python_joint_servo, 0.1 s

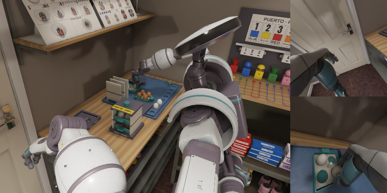R joints -40 97 35 90 51 -45 80, 630 -765 50, 0 -1 -100, 66 -75 1, 21, tips 22 28 153, 23 84 155, 9 55 78. L joints 84 94 -53 133 70 -65 45, 547 417 304, 1 0 -100, -100 -1 -1, 119, tips 22 14 152, 30 -130 154, 6 -130 154. Torso joints 470. Base. Camera 99 837 931, 23 -83 -51, -95 -29 5
right.servo_j([-0.699, 1.696, 0.617, 1.565, 0.883, -0.791, 1.388])
right.gripper.move(0.021)
right.move_thumb(0.022, 0.028, 0.153)
right.move_index(0.023, 0.084, 0.155)
right.move_middle(0.009, 0.055, 0.078)
left.servo_j([1.463, 1.649, -0.932, 2.324, 1.228, -1.135, 0.786])
left.gripper.move(0.119)
left.move_thumb(0.022, 0.014, 0.152)
left.move_index(0.030, -0.130, 0.154)
left.move_middle(0.006, -0.130, 0.154)
torso.move(0.470)
base.move(0.000, 0.000, 0.000)

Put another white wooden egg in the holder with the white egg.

right.servo_j([-0.698, 1.694, 0.617, 1.566, 0.882, -0.792, 1.388])
right.gripper.move(0.022)
right.move_thumb(0.022, 0.027, 0.153)
right.move_middle(0.009, 0.055, 0.079)
